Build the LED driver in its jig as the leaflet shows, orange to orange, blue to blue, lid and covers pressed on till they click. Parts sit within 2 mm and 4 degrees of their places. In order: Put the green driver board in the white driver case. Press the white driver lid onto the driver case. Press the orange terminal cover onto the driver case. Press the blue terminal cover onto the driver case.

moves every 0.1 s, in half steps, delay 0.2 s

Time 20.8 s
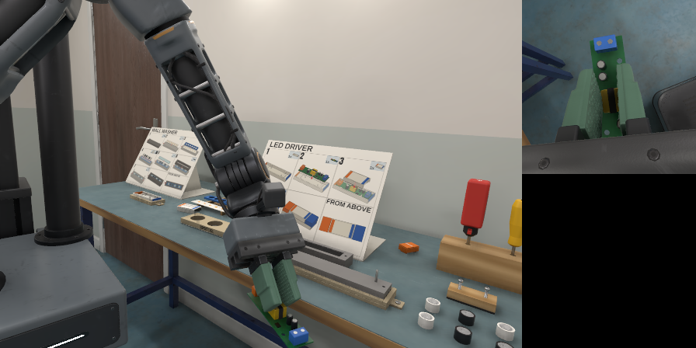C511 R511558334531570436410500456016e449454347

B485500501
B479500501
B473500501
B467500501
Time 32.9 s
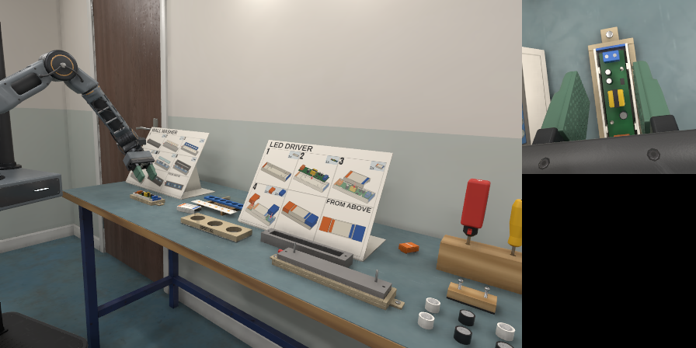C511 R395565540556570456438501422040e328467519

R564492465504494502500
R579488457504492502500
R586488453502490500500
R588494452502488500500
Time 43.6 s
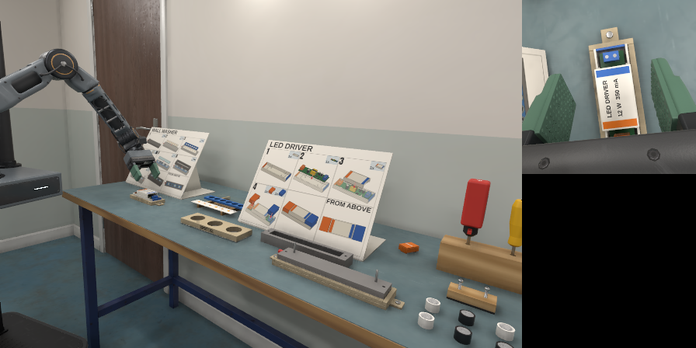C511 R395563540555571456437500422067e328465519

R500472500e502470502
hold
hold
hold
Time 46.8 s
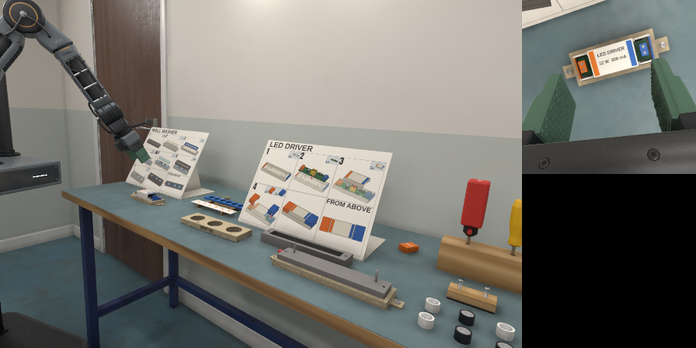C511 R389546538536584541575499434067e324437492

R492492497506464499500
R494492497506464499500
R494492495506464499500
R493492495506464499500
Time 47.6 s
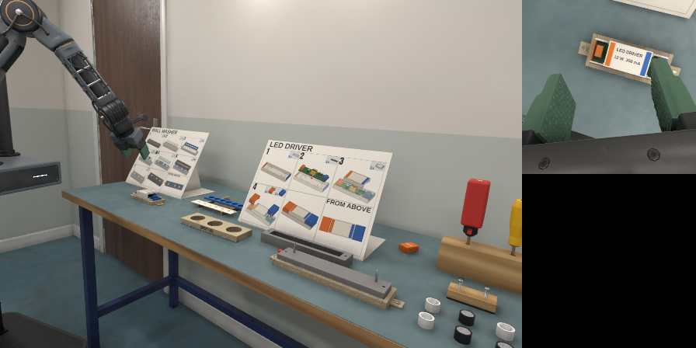C511 R386542536512580559598500480067e327438487

R500500500
hold
B500500499
B500500489
B500500473
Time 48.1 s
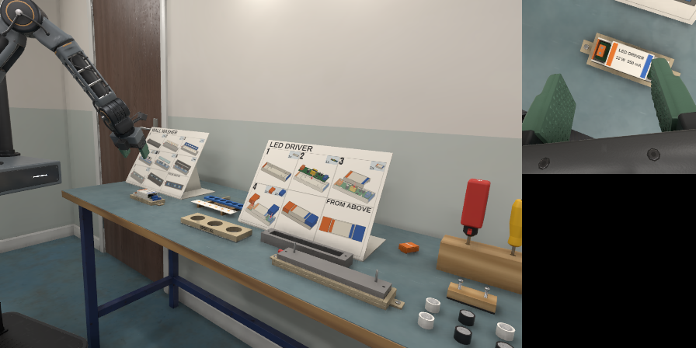C511 R386542536511579560598500482067e327438487

R500500498 B500500458
B500500457
R500500498 B500500469
hold
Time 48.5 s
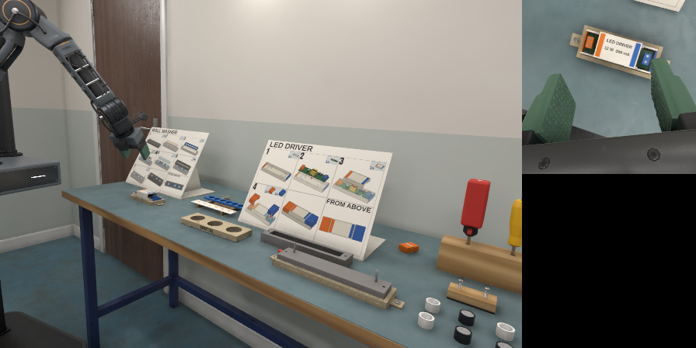C511 R391542526516579559596500474067e328438482

R500500502 B504500500
B509500503
R502500500 B515500501
B519500500
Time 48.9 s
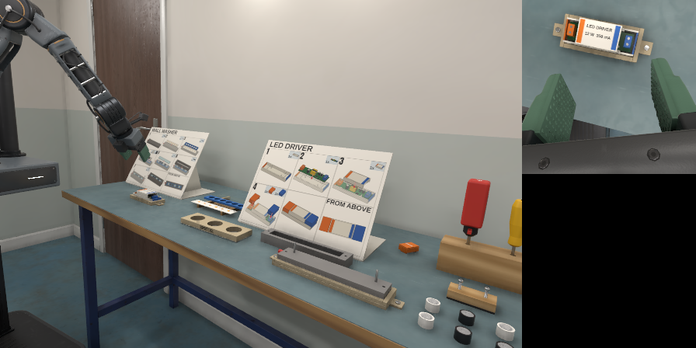C511 R393542522519579558595500470067e329438480

B525500499
B530500498
B535500498
B539500498
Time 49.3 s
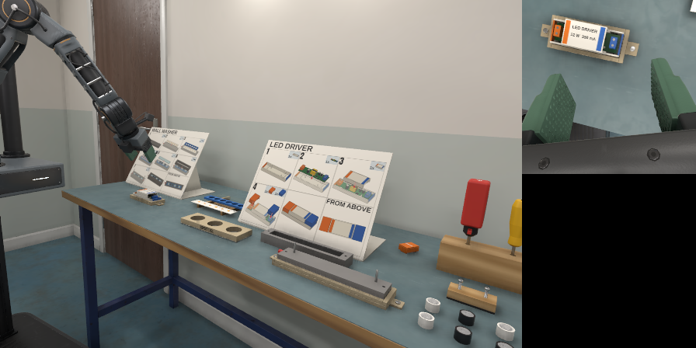C511 R400542518519579558595500470067e336438477

B544500498
B548500497
B553500497
B557500497
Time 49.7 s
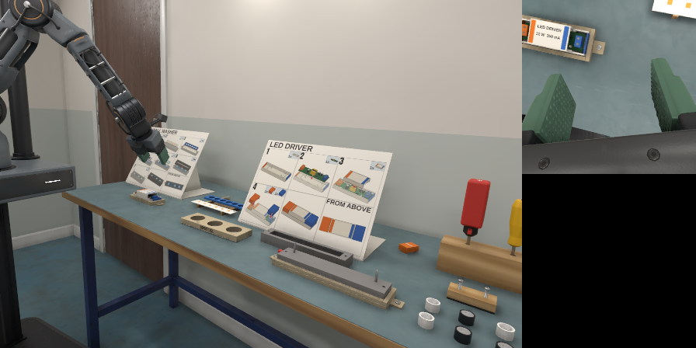C511 R417542509519579558595500470067e355438466

B560500497
B563500497
B566500497
B568500497
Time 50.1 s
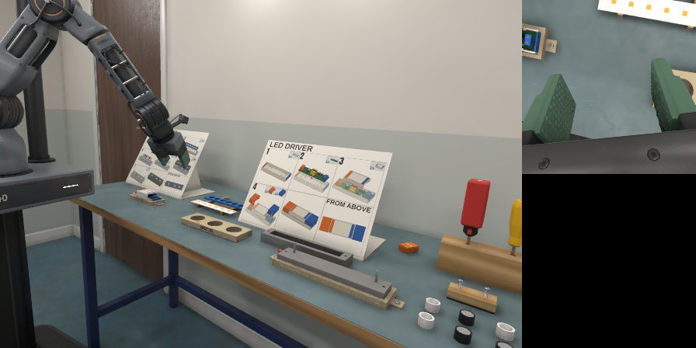C511 R439542496519579558595500469067e377438454

B570500496
B573499496
B574499496
B575500498
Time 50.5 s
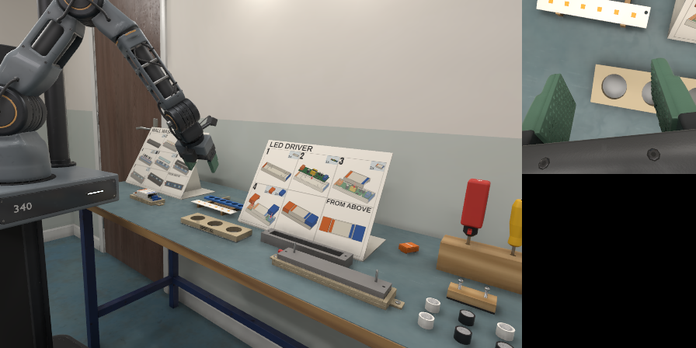C511 R465542482520579558595500468067e404438439

B576500499
B577500497
B577500496
B576500496
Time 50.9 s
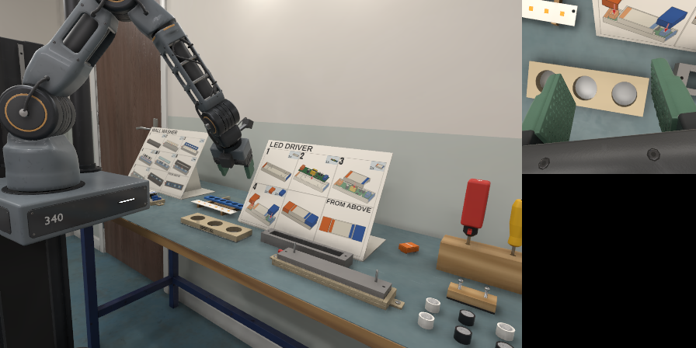C511 R494542465520579558594500467067e432438423

B575499496
B574499496
B573500498
B571500499
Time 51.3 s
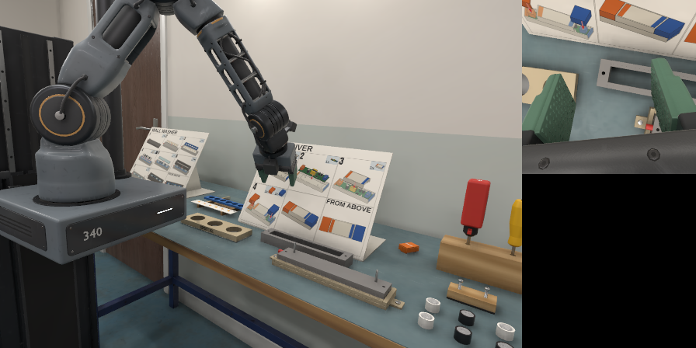C511 R522542447521579557594500466067e460438407

B569500497
B566500496
B563500497
B560500497
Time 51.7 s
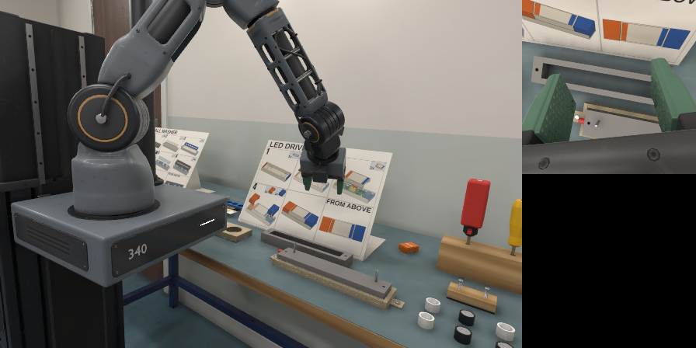C511 R549542431521579557594500465067e485438391

B557500497
B553500497
B548500498
B544500498
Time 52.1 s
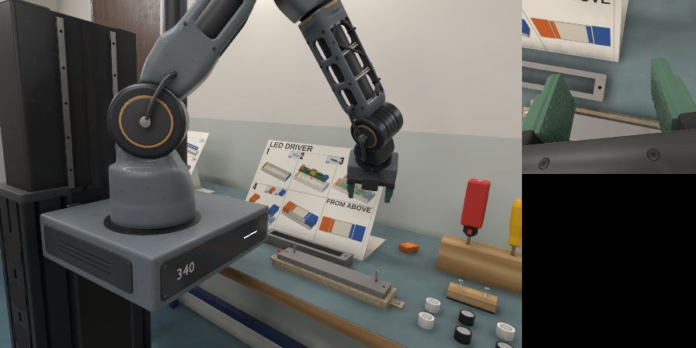C511 R568542419522579557594500465067e502438381

B540500498
B535500498
B530500499
B525500499
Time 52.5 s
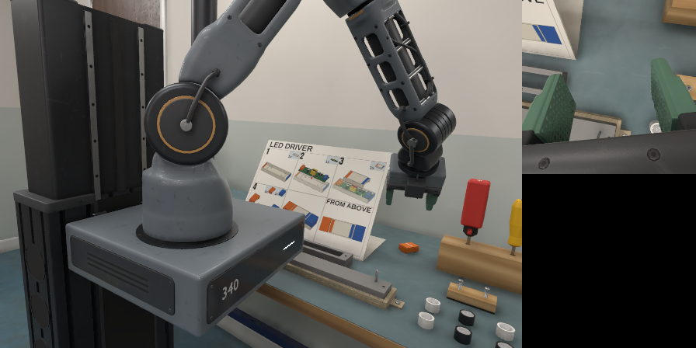C511 R585542409522579557593500464067e518438371

B520500499
B515500499
B510500500
hold
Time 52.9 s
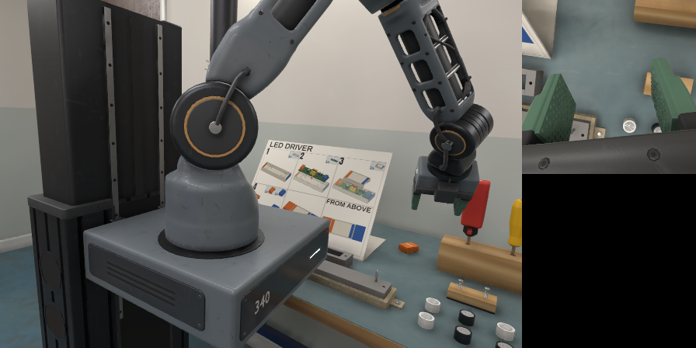C511 R595542402522579557593500464067e529438365

hold
hold
R500512522494492502500
R500526546490484503500
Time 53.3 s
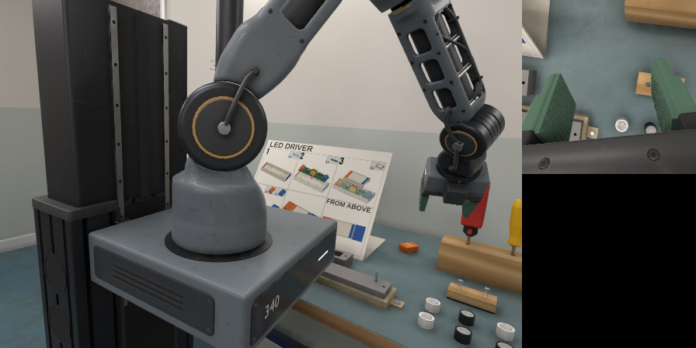C511 R597542401522579557593500464067e530438364

R499538568486480505500
R500542574484478505500
R500544576482476503500
R502542578482476501500
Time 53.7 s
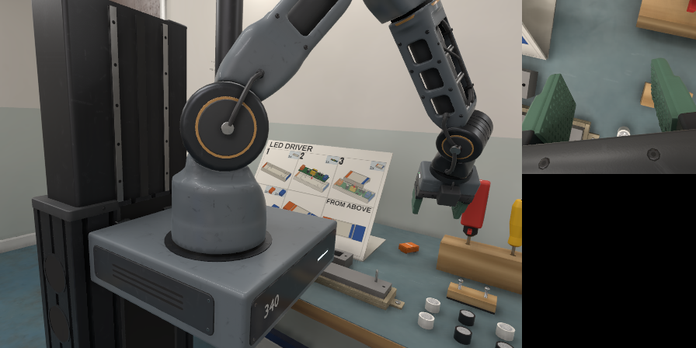C511 R597548412514584553597500475067e535444372

R504542578484474501500
R508544576484472501500
R513542567482470501500
R517540559482470499500
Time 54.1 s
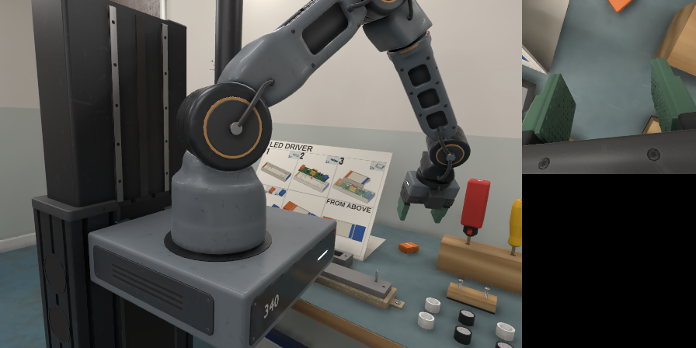C511 R598557428503590543600500494067e541454383

R518536549484468497500
R521534541486468497500
R523530534486468495500
R522530528486468495500
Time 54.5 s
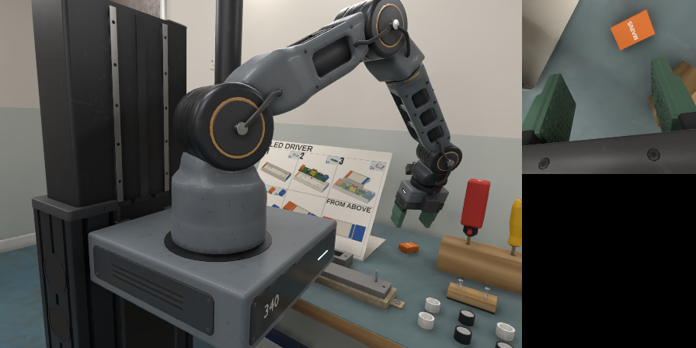C511 R601566440495595530599500517067e546467393

R518522521490476497500
R513514513494484496500
R506506506498492498500
hold
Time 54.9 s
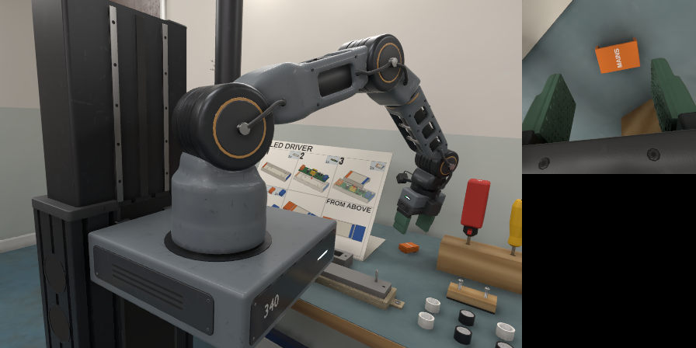C511 R605571446492598520593500536067e549477397

hold
hold
R504522498
R506544496500502500496
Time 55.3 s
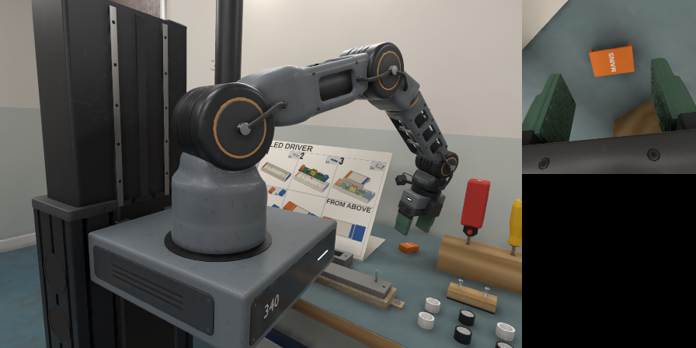C511 R606572446492598519592500538067e549478398

R506556496
R502548498500502498493
R500536498
R500522500
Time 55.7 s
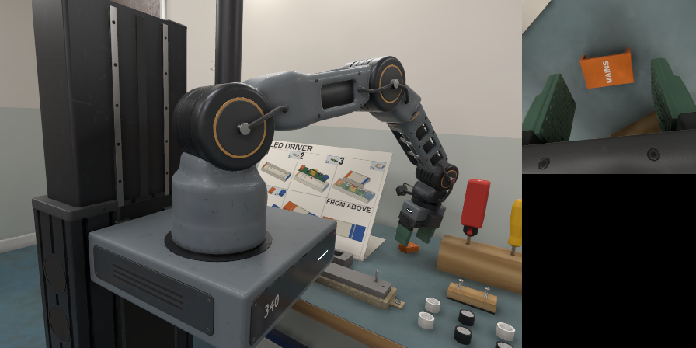C511 R607582445492598519593500537062e551485398

hold
hold
hold
R498502500500500502493
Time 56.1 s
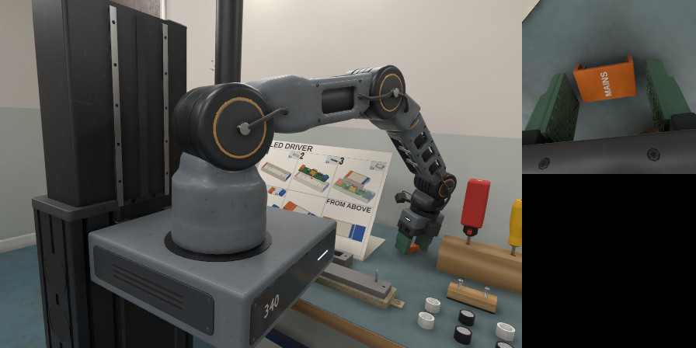C511 R607585445493598519593500537060e551487399

R498502500500500502460
R498502500500500500460
R498498500502500500460
R500498500500500500460
R502500498500500500460
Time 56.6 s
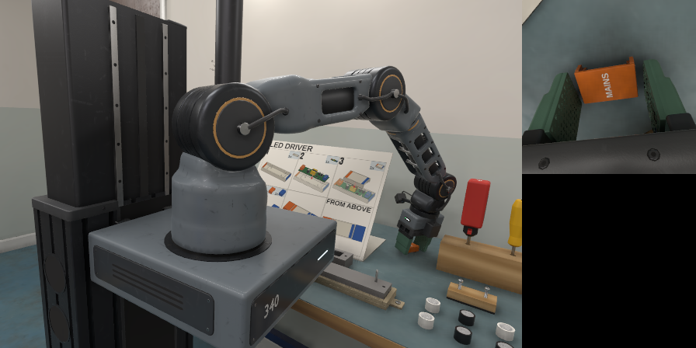C511 R606585446492598519593500537047e551487399

R500500500500500500490
R498498500500500500490
R498484500500500500490
R500466500
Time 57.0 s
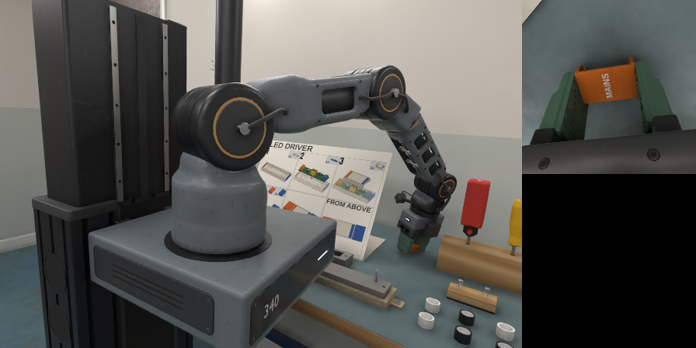C511 R607585446492598520593500537043e551487399

R502438500
R500424498
R500446498
R498480498
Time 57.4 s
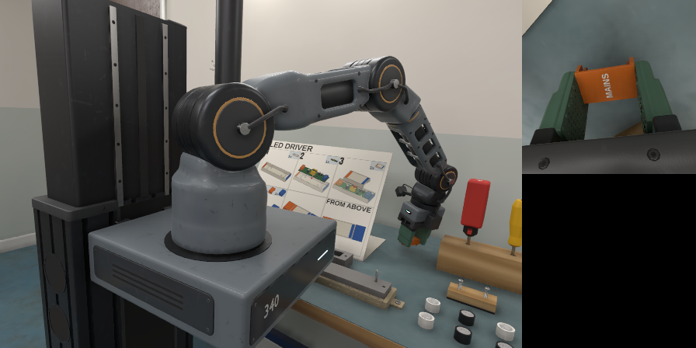C511 R607576446493598520593500537043e549479397

R500500500
hold
R500498498
R493494485500506500500
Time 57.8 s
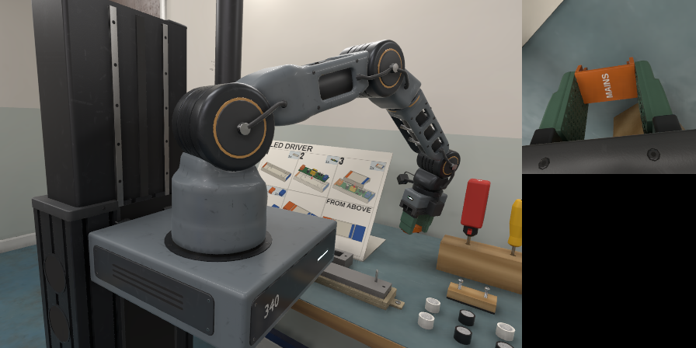C511 R606571445492598520593500537043e549477397

R485488467502512500500
R472478446504518502500
R462472427502520502500
R458468419502516502500
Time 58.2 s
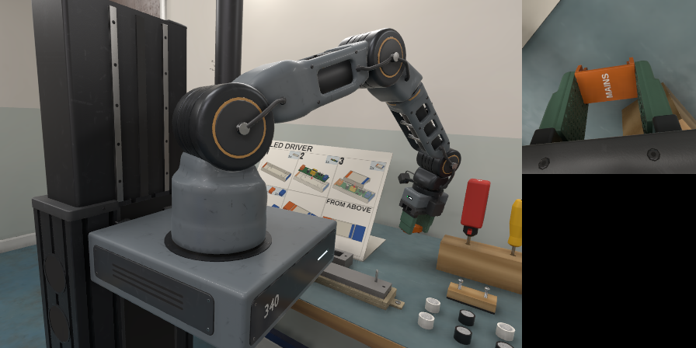C511 R603569439494597522596500529043e547469393

R456468417
R454470417500490502500
R452472419500476500500
R456476427498462500500
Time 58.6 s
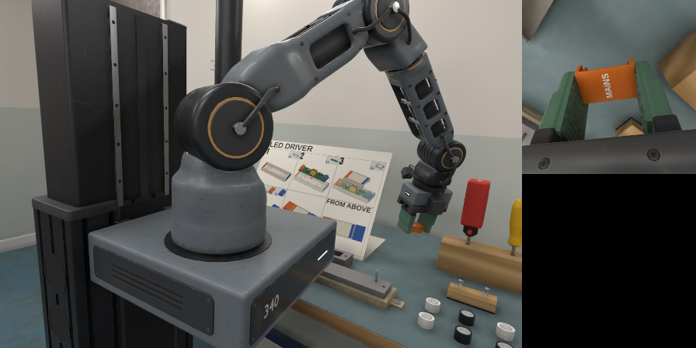C511 R594562422494597523597500525043e541454384

R461482437498454500500
R468486450498450500500
R473488460498448500500
R479490467498448500500
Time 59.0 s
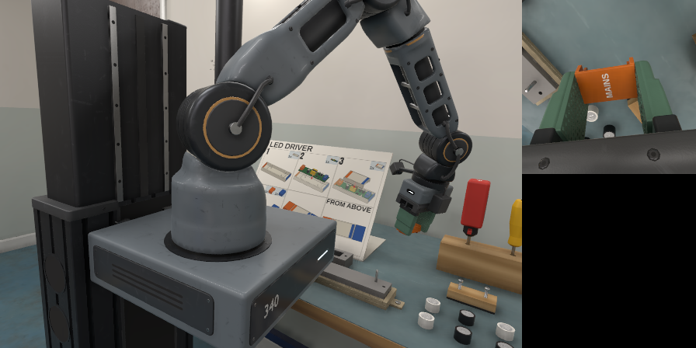C511 R586558409489597521587499549043e538448378

R484494473498450500500
R484496477498450500500
R485496481498450498500
R487496483500450498500
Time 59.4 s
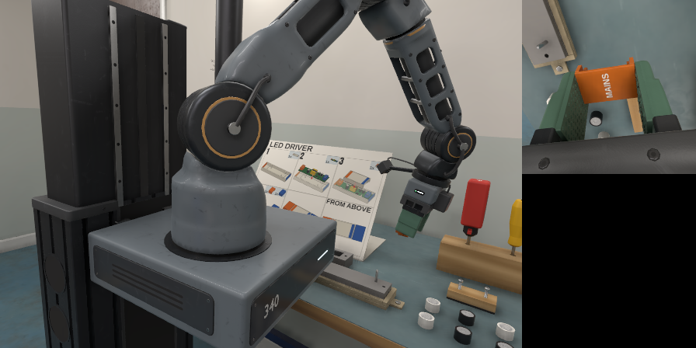C511 R581556402482598513559500581043e536445376

R489496485500450498500
R491496485500450498500
R491498487500450500500
R491498489500452500500
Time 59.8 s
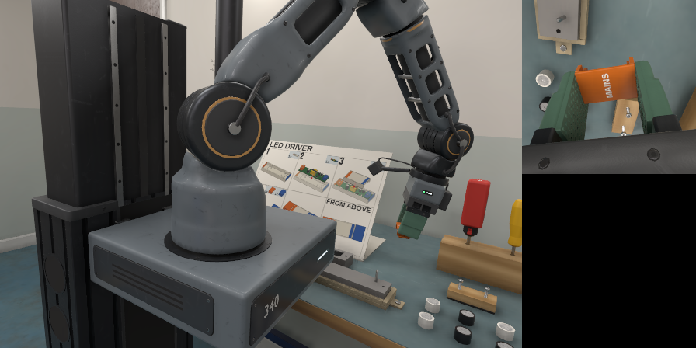C511 R579555399480598506526499597043e534444375

R493498490500452498500
R495498490500450498500
R495500490500450500500
R495500492500452500500
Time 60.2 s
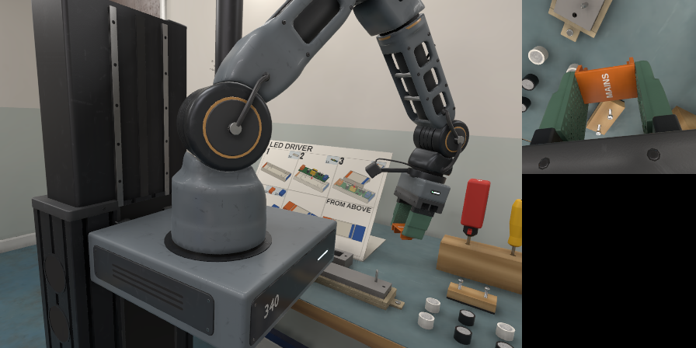C511 R577555397480598499494499600043e533444376

R496498494500452500500
R498498494500450498500
R498500494500450500500
R498500496500450500500
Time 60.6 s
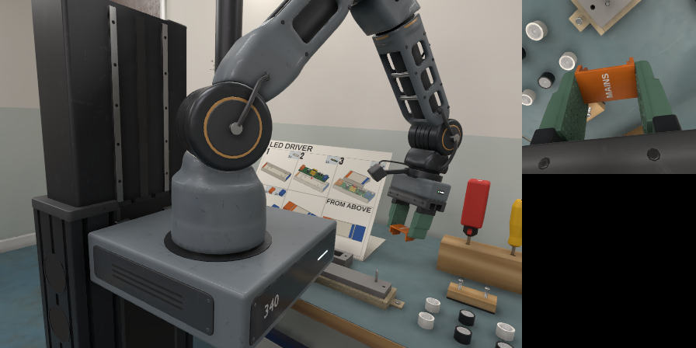C511 R576555395482598491454500589043e532443377

R498498496498452500500
R500498496498452500500
R502498496500452500500
R502498498500460500500
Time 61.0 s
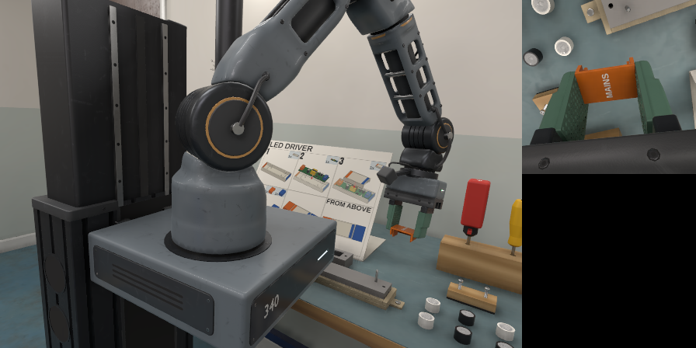C511 R576555394486598486429500570043e531443378

R500498500498472500500
R500500500498486500500
R500500500500496500500
hold
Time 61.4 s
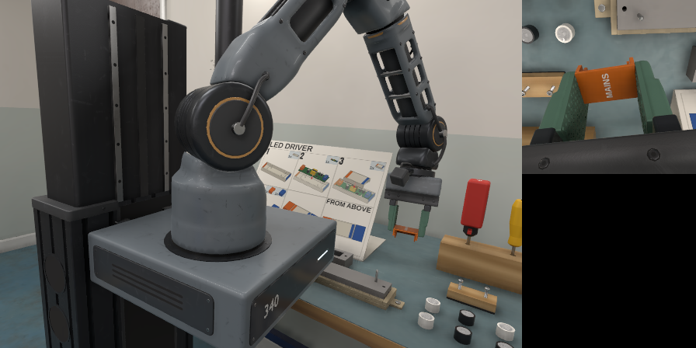C511 R576554394490598481413500549043e530442379

hold
R500500500500500500500 B499500499
B493500498
B484500496
B475500495
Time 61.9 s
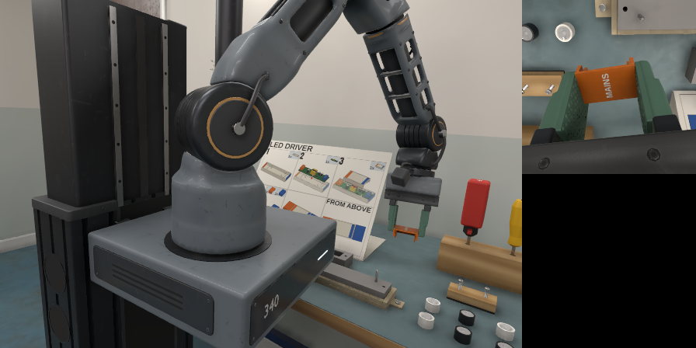C511 R576554394490598482413500549043e529442379

B467500493
B459500491
R498500500 B452501489
B446501488
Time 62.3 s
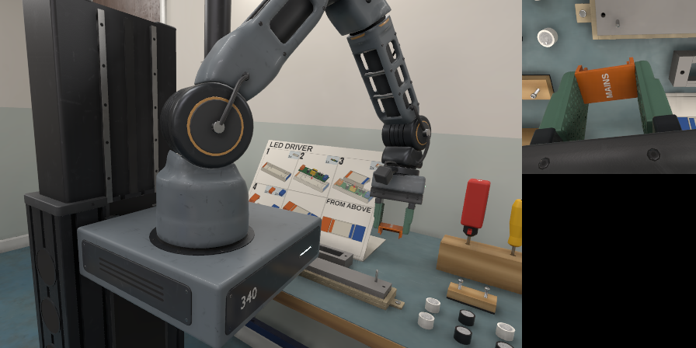C511 R567554399490598482413500550043e518442385

B440501488
B435501488
B432501486
B430501485
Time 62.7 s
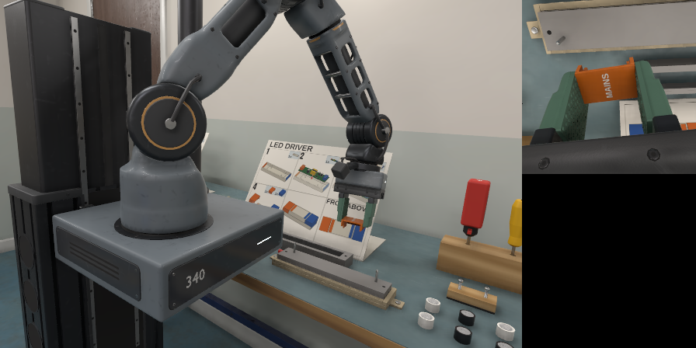C511 R548555408489598482415500553043e498442397

B428501485
B427501485
B429501485
B431501485
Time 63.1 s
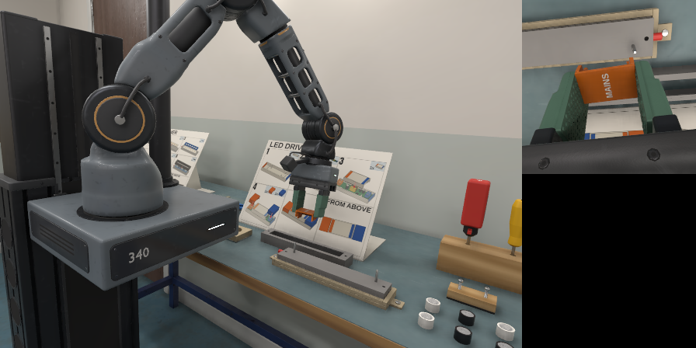C511 R524555421488598483418500557043e474442412

B434501486
B437501487
B442501488
B448501490
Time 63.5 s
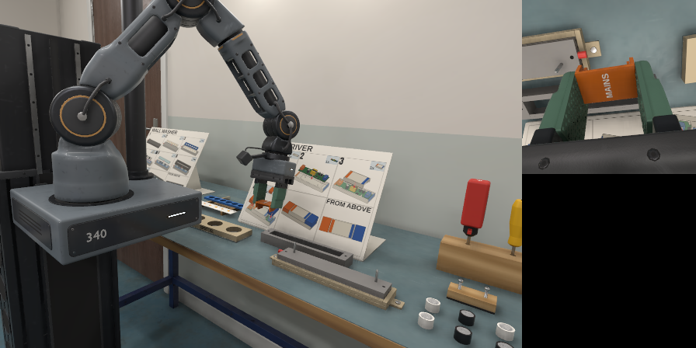C511 R502554434488598483420500560043e452442427

B455500492
B462500493
B470500493
B479500494
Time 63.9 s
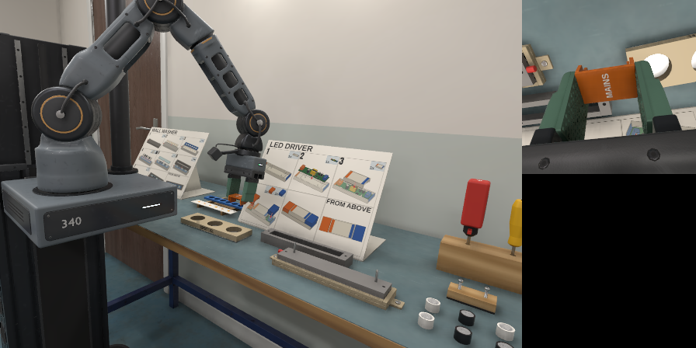C511 R486554445487598484422500563043e437442438

B488500497
B495500500
B499500505
B501500513
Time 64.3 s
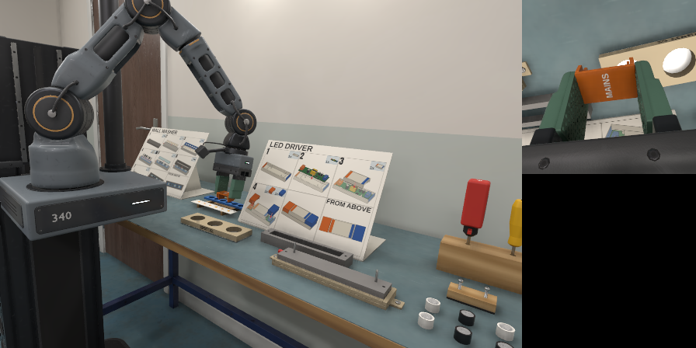C511 R480554449487598484423500564043e432442442

B501500522
R500500502 B500500530
B500500537
B500500545
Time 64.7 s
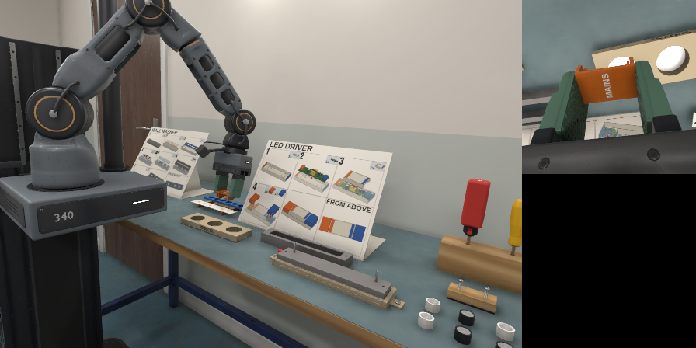C511 R480555452487598484421500561043e432442444

B500500552
R498500500500498500500 B500500558
B500500564
B500500569
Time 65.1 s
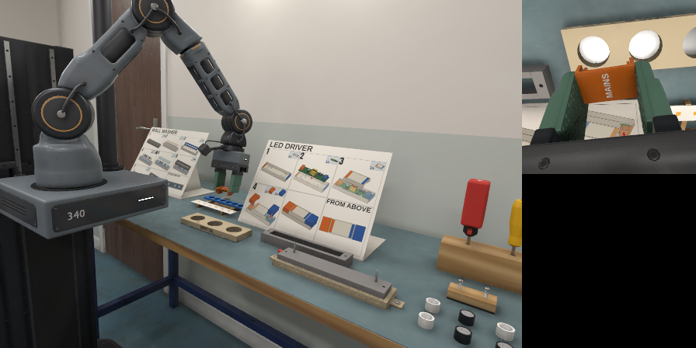C511 R477555468490598482413500549043e430442454

B500500574
R500498502 B500500578
B500500581
B500500584
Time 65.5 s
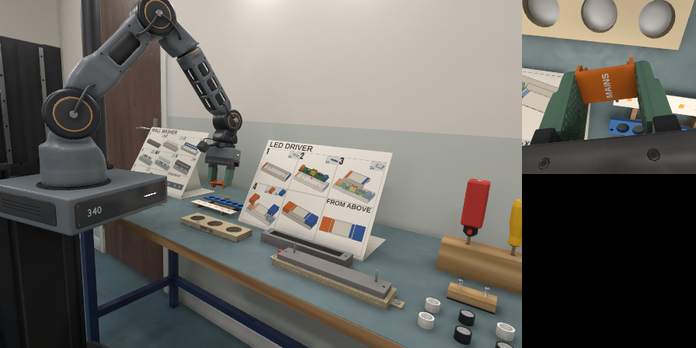C511 R469555488494598480404500529043e426442465

B500500585
B500500586
B500500585
B500500585
